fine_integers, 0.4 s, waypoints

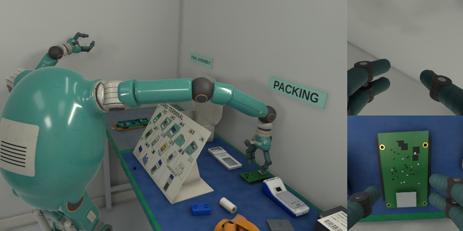R 291 -779 61, 0 1 -100, 69 72 1, 53, tips 0 -36 146, 12 35 147, -12 35 147. L 567 279 491, 95 -19 23, -7 61 79, 33, tips 0 26 146, 12 -24 147, -12 -25 147. Base. Camera -792 -803 659, 87 34 -35, 37 -93 4
29114,-77869,6091,-11751,-29106,-189,5338,0,-3579,14551,1151,3465,14690,-1152,3473,14679,56691,27921,49117,7415,11459,6290,3296,0,2552,14577,1152,-2441,14667,-1152,-2467,14675,0,0,0

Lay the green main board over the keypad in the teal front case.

29314,-77936,2695,-11773,-29092,-171,5365,0,-3626,14549,1151,3500,14695,-1151,3522,14674,56689,27910,49102,7417,11461,6290,3289,0,2521,14577,1152,-2435,14668,-1152,-2427,14671,9,-9,0
